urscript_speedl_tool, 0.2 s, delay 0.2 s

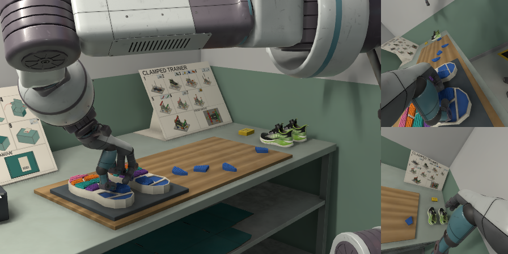R 388 206 1728, 0 100 0, -31 0 95, 119, tips 21 -14 152, 30 130 154, 6 130 155. L -188 484 1284, 4 100 -3, -55 0 -84, 16, tips 25 -32 134, 26 -82 136, 9 -56 79. Base. Camera 539, 0 24 97, 100 0 0

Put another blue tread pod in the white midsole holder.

speedl(in_tool([0.000, 0.000, 0.000, 0.00, 0.00, 0.00]), a=5) # right
rq_move(0) # right
set_thumb([0.000, 0.000, 0.000]) # right
set_index([0.000, 0.000, 0.000]) # right
set_middle([0.000, 0.000, 0.000]) # right
speedl(in_tool([0.000, 0.000, 0.000, 0.00, 0.00, 0.00]), a=5) # left
rq_move(217) # left
set_thumb([0.000, 0.022, 0.007]) # left
set_index([-0.002, -0.023, 0.008]) # left
set_middle([0.000, 0.000, 0.000]) # left
set_base([0.000, 0.000, 0.00])
